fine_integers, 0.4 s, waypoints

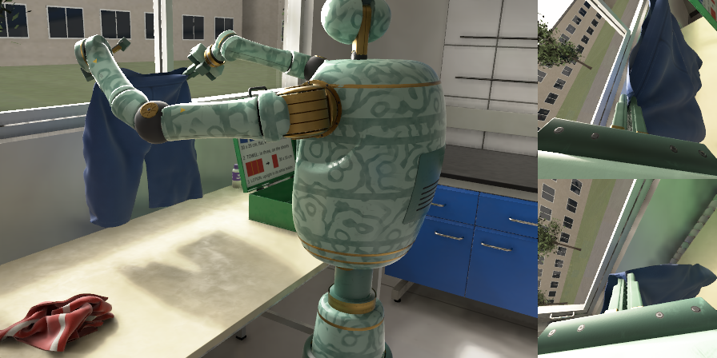R 706 -132 546, 88 -1 -48, -38 -63 -67, 3. L 707 205 552, 68 -64 -36, -53 -10 -84, 4. Base. Camera -516 1165 684, 54 -80 -27, -82 -57 3
70597,-13238,54615,-21546,10267,-12846,325,70736,20463,55190,-14378,19638,-16473,369,0,0,0

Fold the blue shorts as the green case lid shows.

70673,-13249,54501,-21535,10265,-12867,528,70709,20505,55040,-14373,19622,-16480,316,-15,18,-1
